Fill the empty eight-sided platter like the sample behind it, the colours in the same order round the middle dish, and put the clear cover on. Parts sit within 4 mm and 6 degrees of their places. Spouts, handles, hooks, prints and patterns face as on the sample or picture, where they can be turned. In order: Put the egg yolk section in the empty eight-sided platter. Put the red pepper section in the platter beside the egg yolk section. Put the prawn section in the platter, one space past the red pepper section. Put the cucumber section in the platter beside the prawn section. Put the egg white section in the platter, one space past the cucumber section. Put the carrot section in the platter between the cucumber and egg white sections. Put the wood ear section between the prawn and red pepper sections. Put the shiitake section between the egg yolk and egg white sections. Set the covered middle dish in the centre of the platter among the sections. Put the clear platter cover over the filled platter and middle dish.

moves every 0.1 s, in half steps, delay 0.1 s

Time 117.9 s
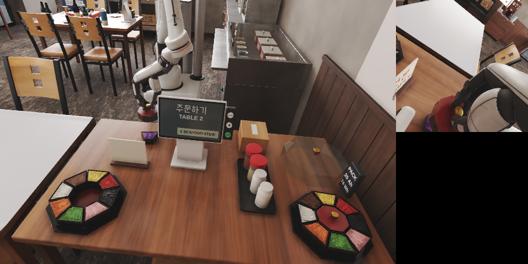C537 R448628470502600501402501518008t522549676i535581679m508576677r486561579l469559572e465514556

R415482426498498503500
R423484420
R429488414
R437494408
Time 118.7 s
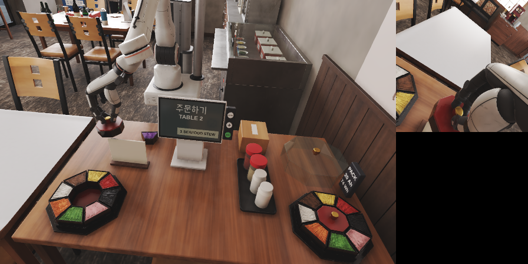C537 R420624436501600501401501517008t522549676i536581679m508576677r486561579l469559572e462520529

R470514397i494479491m500493497
R476530402
R481548406
R484560411
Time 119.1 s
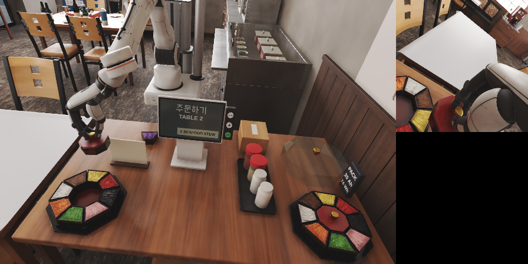C537 R413627414501600502401500517008t521549676i536581679m509576677r486561579l469559572e458530509

R487566410
R489564414
R493562420
R497550438
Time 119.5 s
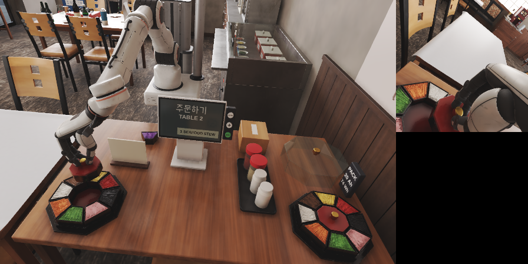C537 R409642393500600502401500517008t521549676i536581679m509576677r486561579l469559572e455552488

R499536462
R500518483
R502506494497498500500
Rt505526490i494479491m500494497
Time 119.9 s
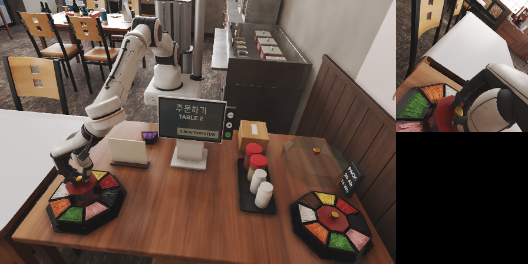C537 R409649386500600501401500517008t521549676i536581679m509576677r486561579l469559572e455559484

hold
R500498500
R500502500500502500500
R497508500501506498500
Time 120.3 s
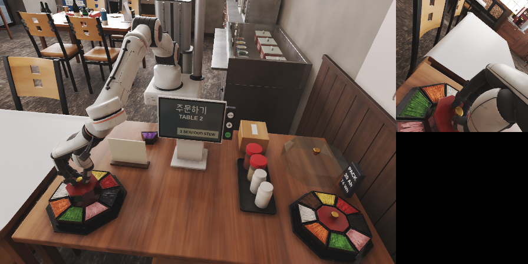C537 R409649385500600501401500516008t522549676i535581679m509576677r486561579l469559572e455559484

R496520502502508497500
R496530502504506495500
R498534503502504494500t505526491i494478491m499495498
R496526502502502494500
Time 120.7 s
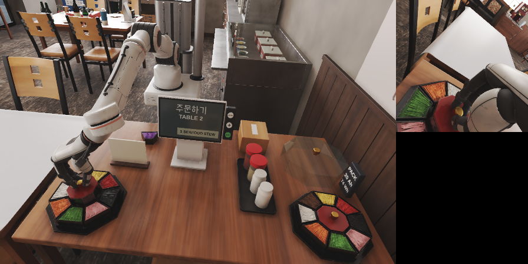C537 R409654385502600503402502521008t522549676i535581679m509576677r486561579l469559572e454564481

R497516500
R499510502
R499506502
R496504502
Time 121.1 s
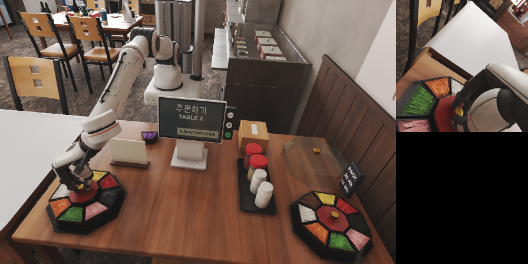C537 R408659385505600504402504521008t522549676i535581679m508576677r486561579l469559572e453567479

R494504501
R494504501
R497504500499500502500
R502506504498500506500
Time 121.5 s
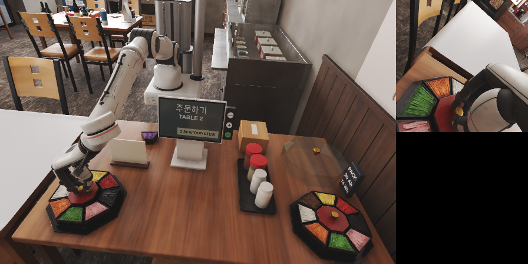C537 R408660385505600504402504521008t521549676i535581679m508576677r486561579l469559572e453568479

R508508506496500512500
R511510506494500515500
R509508504496500512500
R505504504
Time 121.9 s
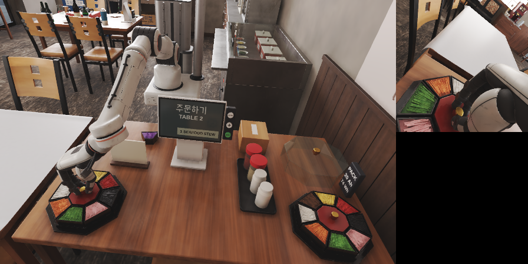C537 R409662385498600501402498521008t521548676i535581679m508576677r486561579l469559572e455566480

hold
Rt506526491i494477490m501496499
hold
Rt503513496i497488496m500498499
R500500503t499500500i501500500m499500500
R500498503t500499500i500501500m499501500
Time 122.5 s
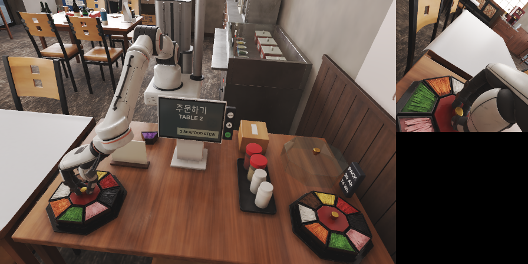C537 R409662385496600500402496521009t522548676i535581679m509576677r486561579l469559572e456565480

R500496503t500499500i500502500m500502500
R499488502t500499500i499502500m500503500
R499478502t500498500i500502500m500503500
R506466502499498502500t500492500i499510499m500513500r500498505l500498504
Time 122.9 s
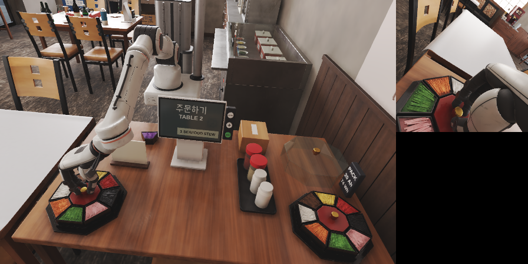C537 R409662385496600500402496521014t521546676i535584679m508578677r486561579l469559572e456565480

R518454506500496500500t500487500i499513499m500517500
R543450510500490500500t500484500i499516499m501520500r500496506l501497508
R571458518500482500500t500490500r500498507l501498506
R593468522500476500500t500497500r500499506l501500505
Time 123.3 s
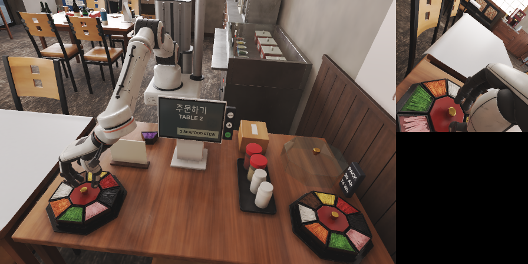C537 R416652387496600500401496515046t521531677i534599678m509598677r486557586l469556579e461555486

R599472524500476500500r500500506l501500502
R604476525501476498500r500500503l501500503
R604476525501474498500r500500503l500500502
R604474525501474498500l500500502
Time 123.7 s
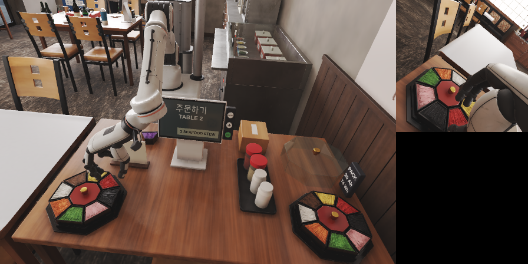C537 R438647392495600499400495497050t521530677i534602678m509602677r486557592l470556583e470543495

R605474526501474498500
R604476525502474497500
R602476524502474497500
R602474524501474498500
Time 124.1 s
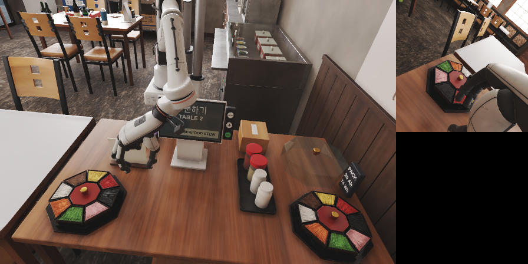C537 R458642396496600498402495479050t521531677i534602678m509602677r486557594l470556584e475537501

R604474525500474497500
R602476527500474497500
R602476527501474498500
R602474524502472497500
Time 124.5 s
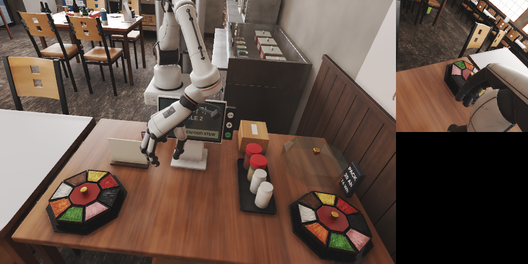C537 R483637402496600498409496458050t521531677i534602678m509602677r486557594l470556584e483531511

R602474524502472497500
R602474524501474498500
R601476526501474498500
R601476526501474496500
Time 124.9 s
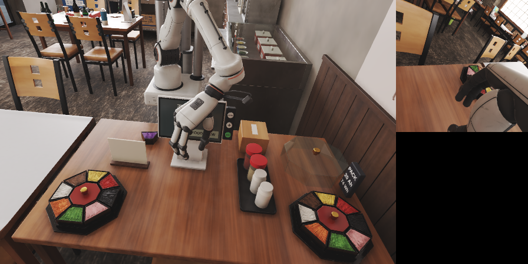C537 R503632406497600498418496442050t521531677i534602678m509602677r486557594l470556584e487529516

R601476526501474496500
R601480526501474498500
R604486525501474498500
R604492525500474497500
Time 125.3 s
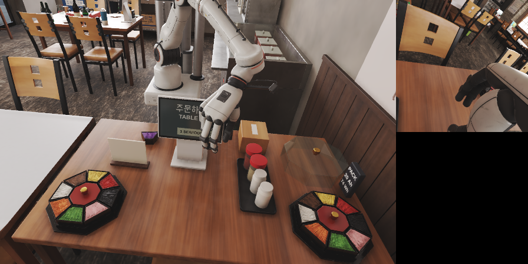C537 R526628412498600498431497427050t521531677i534602678m509602677r486557594l470556584e492528520

R605494526500472497500
R605498526502472497500
R605500526502472497500
R602506524500474497500
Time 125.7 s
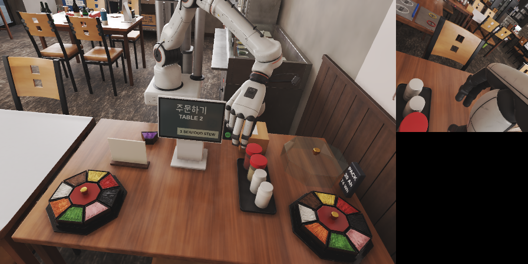C537 R552627417498600499450498414050t521531677i534602678m509602677r486557594l470556584e500531522

R602510524500474497500
R601518526501474498500
R601522526500472497500
R602526524501474496500
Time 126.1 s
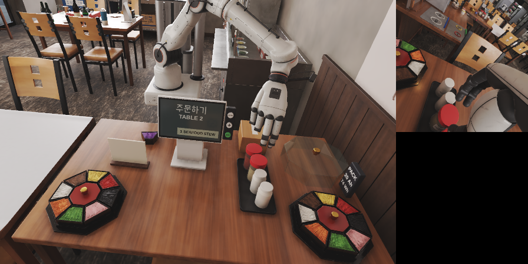C537 R575630423498600499468499405050t521531677i534602678m509602677r486557594l470556584e509536522

R600526523501474496500
R599526524500474497500
R601524526500474497500
R602524524500474497500
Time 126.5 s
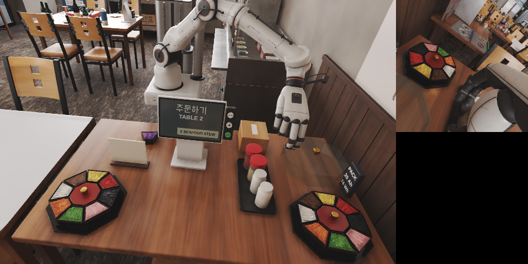C537 R594635427499600499485499401050t521531677i534602678m509602677r486557594l470556584e516542521

R600526523500474497500
R598526523500474497500
R596524522500474497500
R580520517500480497500
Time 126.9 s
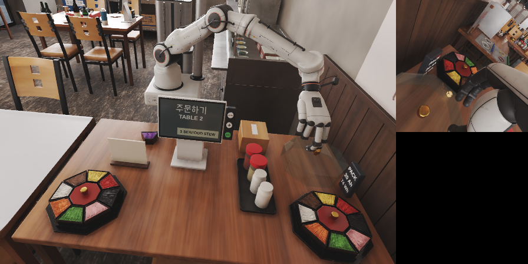C537 R617641432499600500505500400050t521531677i534602678m509602677r486557594l470556584e526553520

R553514512501486496500
R528506506501492496500
hold
hold
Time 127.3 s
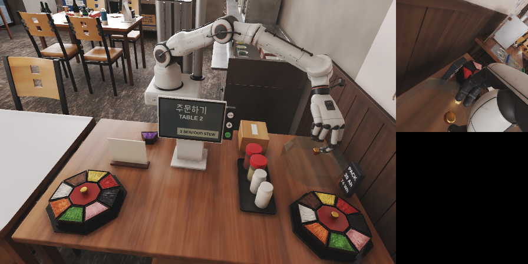C537 R630645435499600500516500401050t521531677i534602678m509602677r486557594l470556584e532562519

hold
hold
R497502500t500503500i500497500m500498500
R497510500t500505500i500495500m500496500
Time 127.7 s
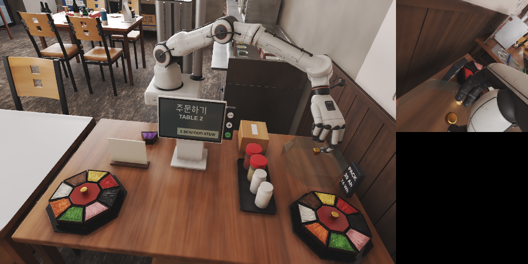C537 R630645435500600500516500401050t521531677i534602678m509602677r486557594l470556584e532562519

R498522503t500505500i500495500
R498532503t500504500i500495500m500496500
R498534503t500504500i500495500m500496500
R496528502t500504500i500495500m500496500
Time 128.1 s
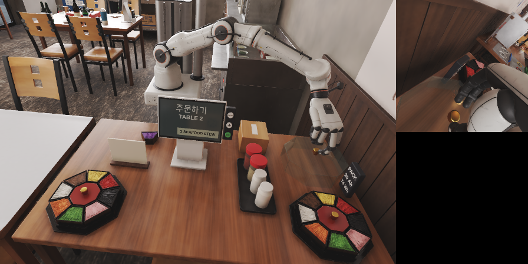C537 R630650435500600500516500401039t521536677i534596678m509597677r486557594l470556584e533563519

R496518502t500504500i500495500m500496500
R499510502t500504500i500495500m500496500
R499504502t500504500i500495500m500496501
Rt500504500i500495500m500496501
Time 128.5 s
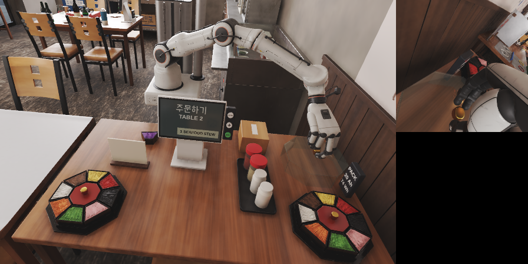C537 R630655435500600500516500401028t522541677i534589678m509592677r486557594l470556584e534564519

Rt500504500i500495500m500495500
Rt500505500i500495500m500494500
Rt500499500i499499500m500494500
Rt500502500i499498500m500499500
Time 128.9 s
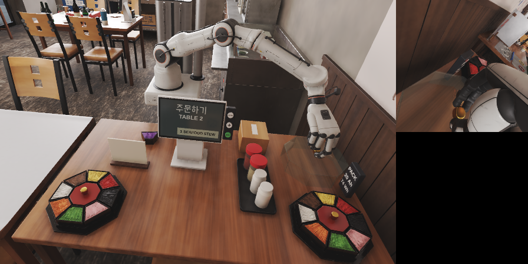C537 R630655435500600500516500401021t522544677i534585679m509587678r486557594l470556584e533564519

Rt501513497i498493498m500496498r500500498l500500499
Rt502523493i498489496m499492495r500500496l501500496
Rt502523493i498489496m499491496r500500496
Rt502523493i498487496m499490496r500500496l501501496
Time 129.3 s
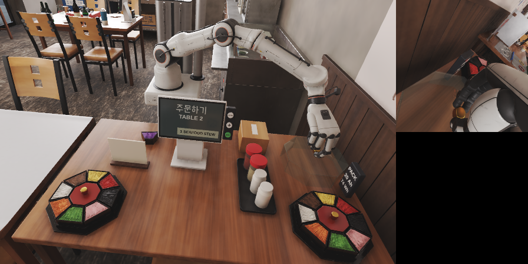C537 R630655435500600500516500401018t522546677i533584678m508585678r486557590l470556581e533564519

R497490500t502523493m500490496r500500496l501501496
R497480500t502524493r500500496
R491460496t502526491i498486495m500489495r500501496l500501497
R481432488t503529490i497484494m500488494r500501496l500501497
